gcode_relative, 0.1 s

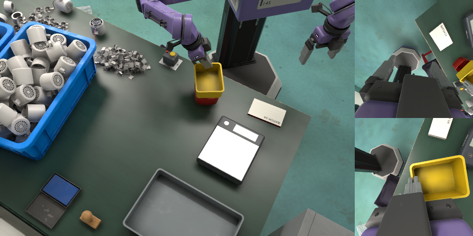R 357 -379 117, 11 46 -88, 98 -22 0, 3. L 493 -55 222, 0 0 -100, 0 -100 0, 94. Camera 1051 -689 1030, -48 14 -87, 25 97 2

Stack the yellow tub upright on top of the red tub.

T1 G91 G1 X0.0 Y0.8 Z-5.3 A0.0 B0.0 C0.0 S0.0
